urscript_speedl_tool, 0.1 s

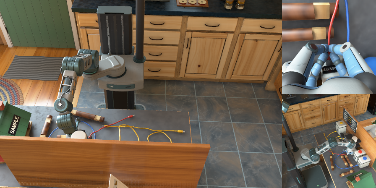R -303 1343 846, 17 98 4, 66 -9 -75, 7, tips 0 -11 158, 9 0 157, 0 16 155, -15 0 155. Base. Camera 1401, 1 73 68, 100 -1 0

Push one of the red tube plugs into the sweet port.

speedl(in_tool([-0.003, -0.002, 0.018, 0.00, 0.00, 0.00]), a=5)
rq_move(255)
set_thumb([0.000, 0.000, 0.000])
set_index([0.000, 0.000, 0.000])
set_middle([0.000, 0.000, 0.000])
set_ring([0.000, 0.000, 0.000])
set_base([0.000, 0.000, 0.00])
